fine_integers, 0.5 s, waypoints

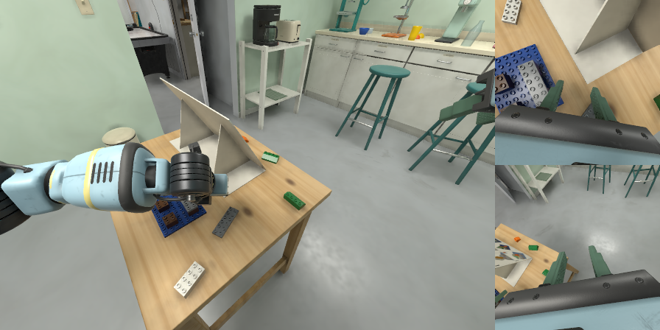R 536 -323 339, 73 -11 -68, -14 -99 1, 42. L 564 143 64, 53 5 -85, 10 -100 0, 52. Base. Camera 227 8 479, 74 7 -67, 9 -100 0
53553,-32350,33910,28153,-1980,12326,4245,56371,14284,6438,-29906,-1494,-8660,5188,0,0,0

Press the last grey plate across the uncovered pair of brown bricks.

53550,-32354,33900,28154,-1979,12327,4245,51069,9656,4869,-30706,5657,-8691,5188,1,3,1
